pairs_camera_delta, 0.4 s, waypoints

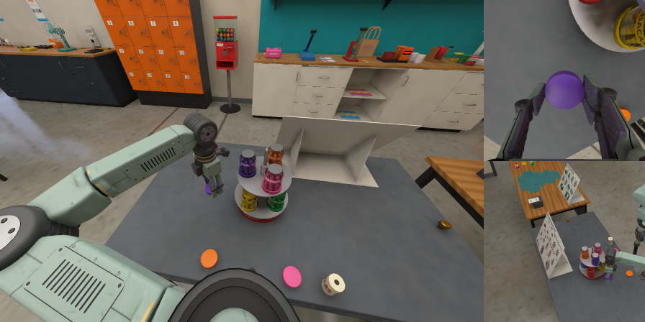R -110 95 594, 0 73 68, 66 51 -55, 52. Base. Camera 1354, 0 -74 -68

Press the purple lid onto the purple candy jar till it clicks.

position x=+56 y=-114 z=-86 rotation rx=-0.2 ry=+6.7 rz=+6.4 grip=-9 | base forward=+0 left=+0 turn_left=+0.0
